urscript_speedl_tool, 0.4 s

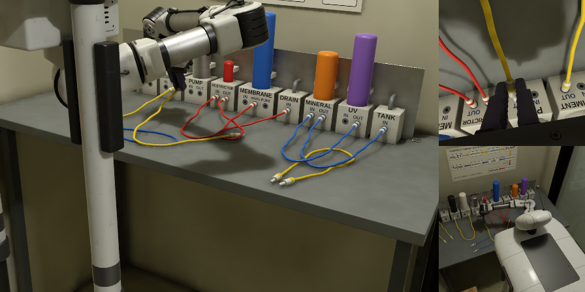R -103 390 1507, 24 87 43, -88 1 48, 12. Base. Camera 479, 1 36 93, 100 -4 0

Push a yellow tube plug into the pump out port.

speedl(in_tool([-0.077, 0.000, 0.143, 0.02, -0.02, 0.06]), a=5)
rq_move(255)
set_base([0.000, 0.000, 0.000])
